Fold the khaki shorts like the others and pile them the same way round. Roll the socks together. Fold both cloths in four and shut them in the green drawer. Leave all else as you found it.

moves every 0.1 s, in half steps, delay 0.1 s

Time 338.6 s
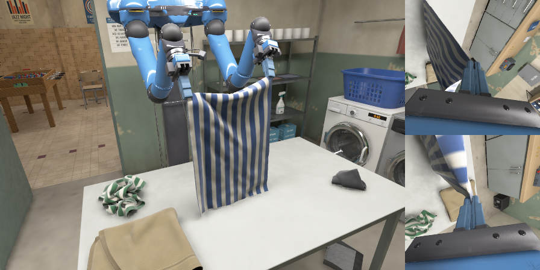C522 R485546440524581447536442427002e446557517 L560538475507575434547439436002e538557556

R482542542 L483542540502502500500
R483540540502500502500 L482542542504502501500
R483540540504500503500 L482540542504500503500
R480540541 L480540541504500503500
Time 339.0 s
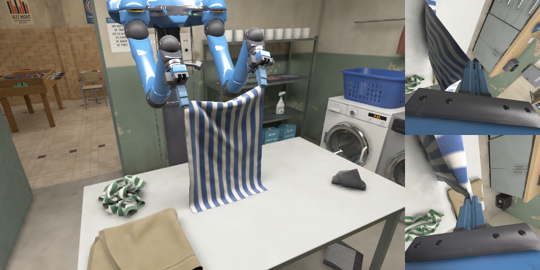C522 R482556449523582447536442427002e442566526 L556548484506576435546440434002e534566566

R480538541502500500500 L480538543504502501500
R480538543502500500500 L480538543504502501500
R480538543504500501500 L480538543
R482540542 L480538543504500501500
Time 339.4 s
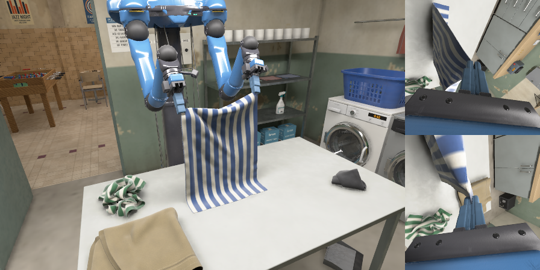C522 R477565458523583449536444426002e437573535 L551556493505578437547443433002e530572575

R482540542502500502500 L482540544
R480538541502500502500 L482540542504502503500
R480538541504500501500 L482540542504502503500
R482540542504500501500 L482540542
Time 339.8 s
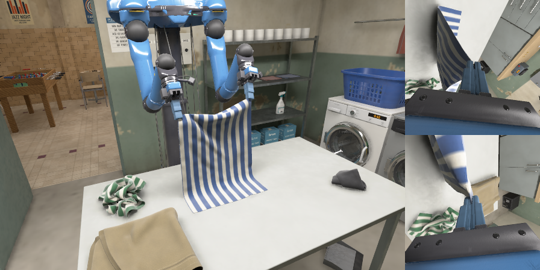C522 R473573468522584450537446425002e431578546 L547565503503579439547445431002e526578587

R482542542504500503500 L480540543504500501500
R480544543506500503500 L480542545508502503500
R480546543508500503500 L480546545508502503500
R480548545508500503500 L479550547508502503500
